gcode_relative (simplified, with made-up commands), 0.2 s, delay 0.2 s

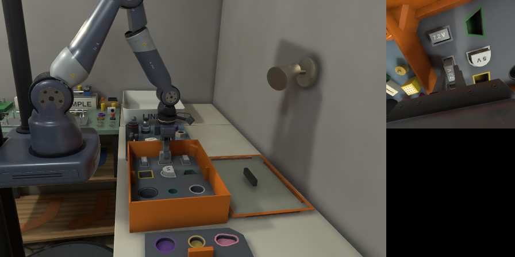R 408 60 70, -1 0 -100, 0 -100 0, 19. Base. Camera 269 -869 533, 23 90 -36, 97 -22 7

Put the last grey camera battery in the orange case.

G91 G1 X-0.7 Y-0.6 Z-5.4 A0.0 B0.0 C0.0 S9.1
